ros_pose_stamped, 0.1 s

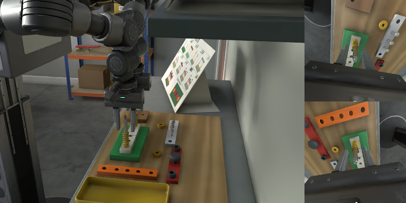R 509 -149 120, 0 0 -100, -98 -18 0, 36. L 483 -10 121, 0 0 -100, 98 19 0, 36. Base. Camera 873 -951 588, -30 87 -40, 94 33 1
right_pose: {position: {x: 0.5087, y: -0.1486, z: 0.1204}, orientation: {x: -0.769, y: 0.639, z: 0.000, w: 0.000}}
right_gripper: {position: 0.0362}
left_pose: {position: {x: 0.4826, y: -0.0104, z: 0.1211}, orientation: {x: 0.637, y: 0.771, z: 0.001, w: 0.001}}
left_gripper: {position: 0.0358}
base: {forward: 0.0000, left: 0.0000, turn_left: 0.000}

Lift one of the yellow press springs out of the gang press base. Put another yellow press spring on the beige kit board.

right_pose: {position: {x: 0.5083, y: -0.1485, z: 0.1097}, orientation: {x: -0.769, y: 0.639, z: 0.001, w: 0.000}}
left_pose: {position: {x: 0.4825, y: -0.0110, z: 0.1103}, orientation: {x: 0.637, y: 0.771, z: 0.001, w: 0.001}}
base: {forward: 0.0002, left: 0.0000, turn_left: 0.000}
